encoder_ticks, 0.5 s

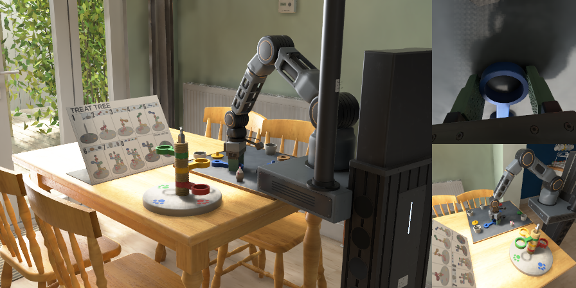R joints 0 51 98 0 31 -34, 530 0 24, 0 0 -100, -57 82 0, 56. Torso joints 508. Base. Camera -903 1136 592, 78 -57 -25, -59 -81 0
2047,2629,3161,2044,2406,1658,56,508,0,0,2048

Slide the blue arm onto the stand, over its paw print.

2032,2583,3178,2045,2433,1678,46,508,0,0,2048
